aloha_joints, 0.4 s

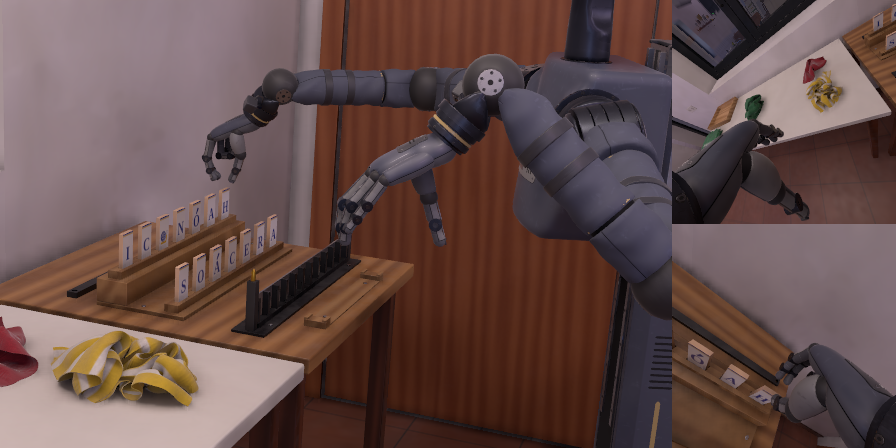R joints 76 63 -76 78 -121 59 -137, 646 -482 154, 2 -1 -100, 93 -37 3, 22, tips 15 29 124, 24 65 125, 6 65 125, -10 40 66, -21 39 60. L joints -13 69 50 127 78 -97 20, 381 437 293, 0 0 -100, -100 0 0, 96, tips 15 12 123, 21 -106 124, 4 -106 125, -13 -107 122, -28 -104 102. Torso joints 649. Base. Camera 515 1777 654, -5 -97 -25, -100 3 6
[-0.226, 1.200, 0.880, 2.213, 1.367, -1.689, 0.342, 1.00, 0.015, 0.012, 0.123, 0.021, -0.106, 0.124, 0.004, -0.106, 0.125, -0.013, -0.107, 0.122, -0.028, -0.104, 0.102, 1.319, 1.101, -1.330, 1.356, -2.120, 1.031, -2.399, 0.22, 0.015, 0.029, 0.124, 0.024, 0.065, 0.125, 0.006, 0.065, 0.125, -0.010, 0.040, 0.066, -0.021, 0.039, 0.060, 0.649, 0.000, 0.000, 0.000]

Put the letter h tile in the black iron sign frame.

[-0.226, 1.200, 0.880, 2.212, 1.367, -1.689, 0.342, 1.00, 0.015, 0.012, 0.123, 0.021, -0.106, 0.124, 0.004, -0.106, 0.125, -0.013, -0.107, 0.122, -0.028, -0.104, 0.102, 1.305, 1.099, -1.334, 1.357, -2.132, 1.016, -2.386, 0.23, 0.015, 0.028, 0.125, 0.023, 0.065, 0.126, 0.006, 0.065, 0.126, -0.010, 0.040, 0.065, -0.021, 0.039, 0.059, 0.649, 0.000, 0.000, 0.000]
